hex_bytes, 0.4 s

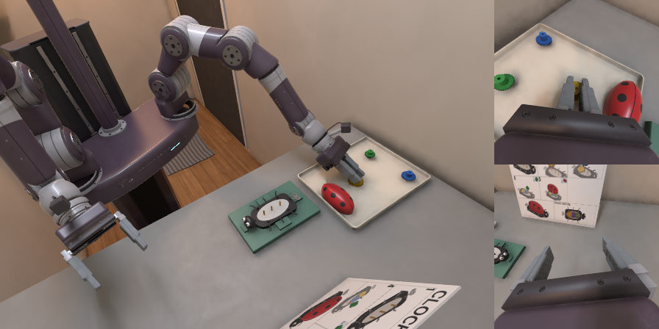R -315 488 261, 66 50 -56, -61 -9 -79, 94. L 242 631 563, 65 58 -50, -61 0 -80, 15. Base. Camera 663, -9 69 72, 99 13 0

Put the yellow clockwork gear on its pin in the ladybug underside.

8008008008008008000009BB8BD62E7A6807845FFF800800800
